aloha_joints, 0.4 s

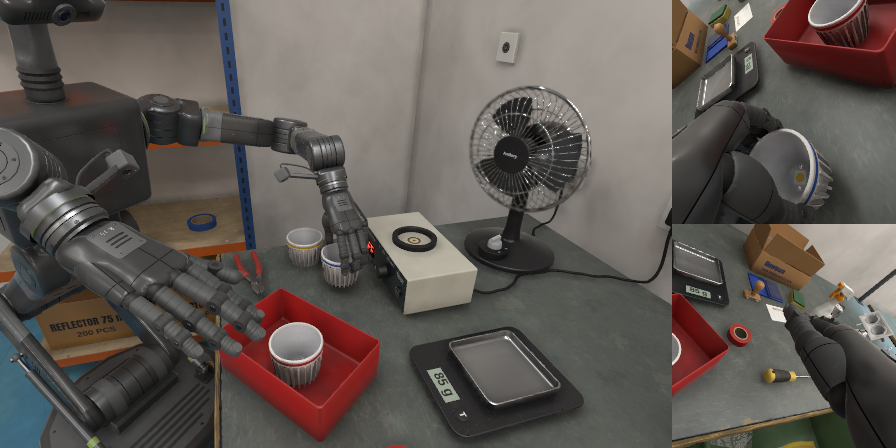R joints 104 51 -81 106 -118 67 -131, 595 -185 215, 20 4 -98, 96 19 20, 28, tips 55 104 74, 26 140 101, 4 153 102, -17 141 102, -40 122 85. L joints 77 54 -65 100 74 -61 8, 563 214 73, 0 -1 -100, -81 58 -1, 73, tips 16 -4 125, 21 -90 126, 4 -93 125, -13 -89 122, -27 -84 111. Torso joints 187. Camera 889 -369 512, -44 77 -47, 87 50 1
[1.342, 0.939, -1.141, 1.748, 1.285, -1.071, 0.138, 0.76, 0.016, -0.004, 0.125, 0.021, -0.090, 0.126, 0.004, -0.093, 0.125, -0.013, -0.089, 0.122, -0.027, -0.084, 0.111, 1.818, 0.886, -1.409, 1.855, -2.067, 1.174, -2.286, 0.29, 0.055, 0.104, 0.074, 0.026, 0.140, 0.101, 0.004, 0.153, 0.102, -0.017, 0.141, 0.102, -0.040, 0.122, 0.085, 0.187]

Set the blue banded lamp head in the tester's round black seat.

[1.522, 0.915, -1.100, 1.676, 1.404, -1.236, 0.110, 0.61, 0.019, -0.059, 0.111, 0.020, -0.055, 0.120, 0.004, -0.072, 0.122, -0.012, -0.080, 0.121, -0.028, -0.088, 0.109, 1.819, 0.886, -1.408, 1.856, -2.066, 1.175, -2.286, 0.29, 0.055, 0.104, 0.074, 0.027, 0.143, 0.097, 0.004, 0.153, 0.103, -0.017, 0.145, 0.097, -0.040, 0.122, 0.085, 0.186]
